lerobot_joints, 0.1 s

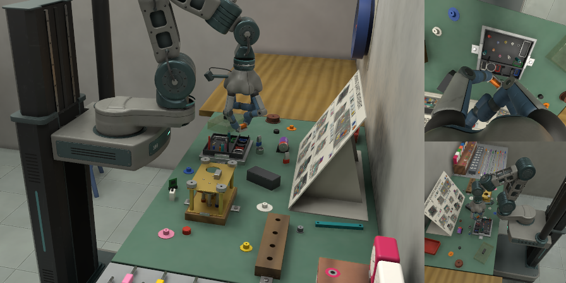R joints -12 -5 -23 147 1 57 -44, 403 84 110, -1 -1 -100, 51 86 -1, 27, tips 0 -22 157, -23 0 98, 0 25 157, -21 0 124. Torso joints 534. Base. Camera 650 -1205 617, -23 89 -40, 97 26 2
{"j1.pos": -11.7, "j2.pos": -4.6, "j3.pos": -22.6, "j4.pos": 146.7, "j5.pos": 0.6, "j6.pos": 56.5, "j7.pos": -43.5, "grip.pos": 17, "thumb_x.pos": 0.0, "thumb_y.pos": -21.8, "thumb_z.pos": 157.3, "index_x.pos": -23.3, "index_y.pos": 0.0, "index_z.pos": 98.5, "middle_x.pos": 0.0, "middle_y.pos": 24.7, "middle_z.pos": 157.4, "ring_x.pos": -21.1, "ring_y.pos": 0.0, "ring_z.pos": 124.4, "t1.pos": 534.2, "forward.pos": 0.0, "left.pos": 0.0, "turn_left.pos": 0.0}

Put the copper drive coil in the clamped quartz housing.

{"j1.pos": -3.8, "j2.pos": -21.2, "j3.pos": -23.0, "j4.pos": 146.8, "j5.pos": 0.3, "j6.pos": 57.1, "j7.pos": -29.4, "grip.pos": 8, "thumb_x.pos": 0.0, "thumb_y.pos": -18.6, "thumb_z.pos": 156.0, "index_x.pos": -23.4, "index_y.pos": 0.0, "index_z.pos": 98.1, "middle_x.pos": 0.0, "middle_y.pos": 19.5, "middle_z.pos": 155.8, "ring_x.pos": -20.9, "ring_y.pos": 0.0, "ring_z.pos": 124.2, "t1.pos": 534.4, "forward.pos": -0.1, "left.pos": 0.0, "turn_left.pos": 0.0}
